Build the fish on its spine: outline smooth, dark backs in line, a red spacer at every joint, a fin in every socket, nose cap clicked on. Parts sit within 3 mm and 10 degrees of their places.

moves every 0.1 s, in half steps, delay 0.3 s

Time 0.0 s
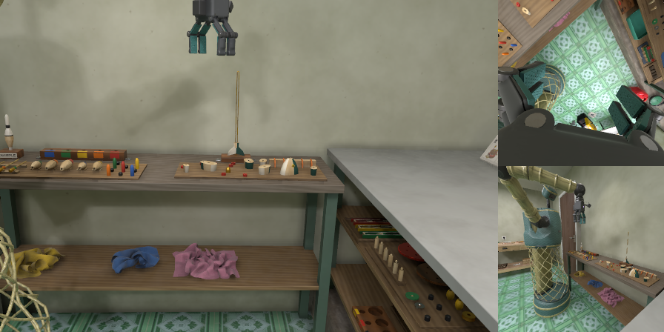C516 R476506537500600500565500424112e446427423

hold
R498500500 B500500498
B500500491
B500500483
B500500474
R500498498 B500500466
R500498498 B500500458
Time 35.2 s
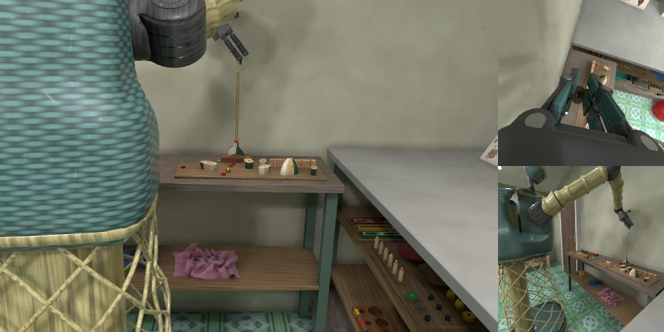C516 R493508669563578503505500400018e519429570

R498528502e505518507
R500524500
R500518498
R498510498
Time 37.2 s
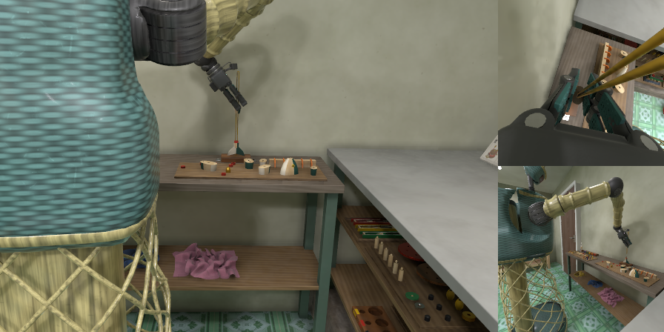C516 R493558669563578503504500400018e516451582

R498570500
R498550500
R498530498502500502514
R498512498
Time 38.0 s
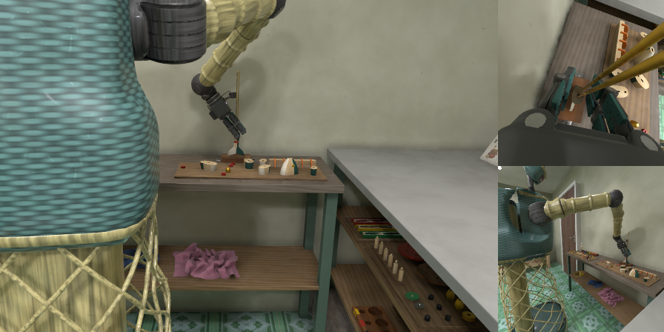C516 R493583669562578504504501400032e512466589

R482494498e496504502
R461488497
R441482495
R435478492500498500500
R451486476500494498500
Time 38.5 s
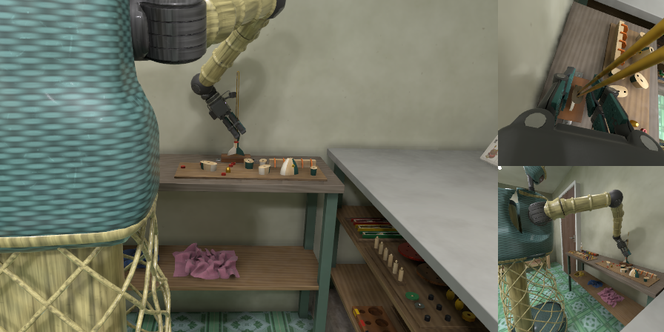C516 R492582669563578503504501400032e512466589

R477498459500488496496
R509510439501482494500
R527522428501476492495
R536542433501474492500
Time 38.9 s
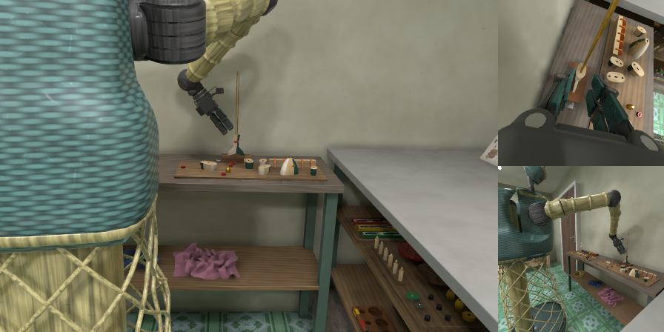C516 R480578666563577505507501400032e507463590

R534558448501472492500
R528564466501476492500
R526560481501482494500
R517542490502488496500e506524503
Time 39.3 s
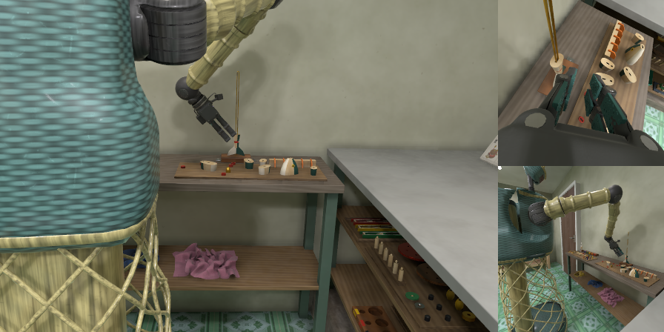C516 R484584652565574517524501403026e513459587

R509526493502492496500
R504512498
R500502500500498500500
hold
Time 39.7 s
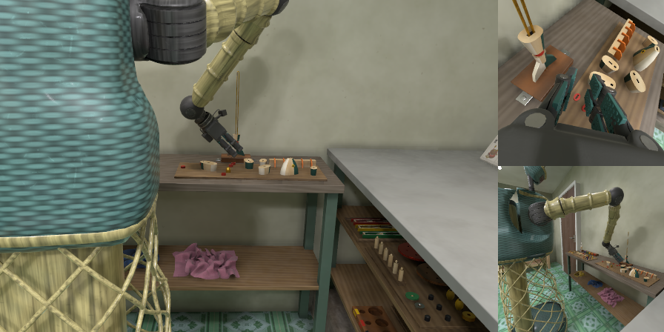C516 R490596647566570527538501407026e515464587

R500498498
hold
hold
R500512500
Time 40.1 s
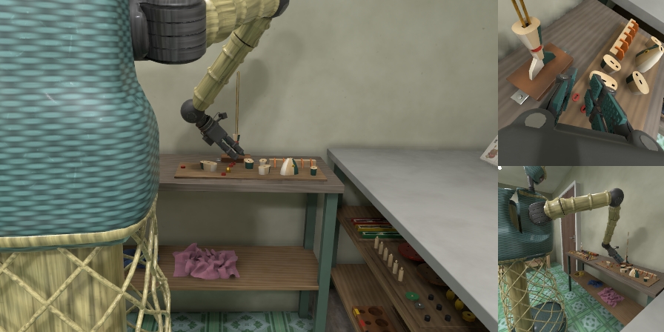C516 R490598647566570529540501408026e515465587

R500522502500498500500
R500524502
R500520500
R500510498
